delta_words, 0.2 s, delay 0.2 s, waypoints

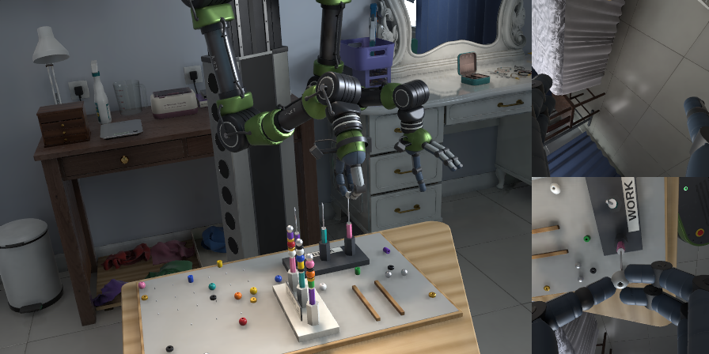R 144 506 1120, 0 100 0, -18 0 98, 4, tips 0 -12 129, 12 12 130, -12 6 130. L 420 602 1430, 38 76 -53, -40 65 64, 126, tips 0 75 145, 12 -74 147, -12 -74 147. Base. Camera 670, -3 37 93, 100 9 0

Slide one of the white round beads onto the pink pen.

R left 2 down 48 near 1 tipaway 0 close 4t500503498i500495498m500500500 L right 0 tipaway 0 B500500500
